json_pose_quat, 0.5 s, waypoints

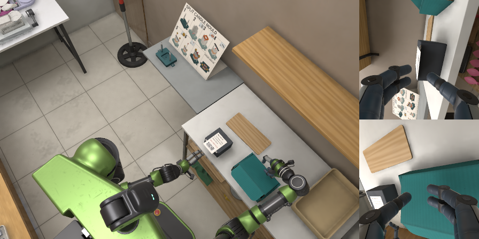R 666 -195 958, 14 38 -92, -27 -88 -40, 26, tips 0 -22 145, 12 21 147, -12 21 146. L 497 97 879, 99 -15 -8, -8 0 -100, 26, tips 0 22 146, 12 -21 147, -12 -21 146. Base. Camera 74 -147 2271, 32 31 -90, 70 -71 1
{"right": {"position": [0.666, -0.195, 0.958], "rotation": [0.200, -0.967, 0.149, -0.043], "gripper": 0.026, "thumb": [0.000, -0.022, 0.145], "index": [0.012, 0.021, 0.147], "middle": [-0.012, 0.021, 0.146]}, "left": {"position": [0.497, 0.097, 0.879], "rotation": [0.440, -0.483, 0.553, -0.517], "gripper": 0.026, "thumb": [0.000, 0.022, 0.146], "index": [0.012, -0.021, 0.147], "middle": [-0.012, -0.021, 0.146]}, "base": [0.000, 0.000, 0.000]}

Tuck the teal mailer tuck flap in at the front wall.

{"right": {"position": [0.664, -0.193, 0.957], "rotation": [0.132, -0.976, 0.094, -0.146]}, "left": {"position": [0.491, 0.013, 0.876], "rotation": [0.230, -0.588, 0.498, -0.594], "index": [0.012, -0.021, 0.146], "middle": [-0.012, -0.021, 0.147]}}
